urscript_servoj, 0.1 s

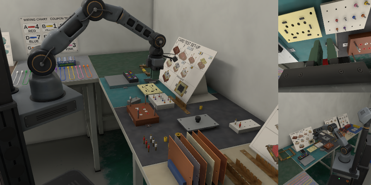R joints 25 42 81 1 59 2, 543 -219 129, -4 3 -100, -44 -90 -1, 14. Torso joints 523. Base. Camera -334 -1030 557, 63 67 -40, 73 -69 -1
servoj([0.4279, 0.7415, 1.4166, 0.0092, 1.0270, 0.0273])
rq_move(218)
set_torso([0.523])
set_base([0.000, 0.000, 0.0000])

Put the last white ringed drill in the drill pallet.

servoj([0.5166, 0.7781, 1.3969, 0.0038, 0.9798, -0.0554])
set_base([0.000, 0.000, 0.0001])
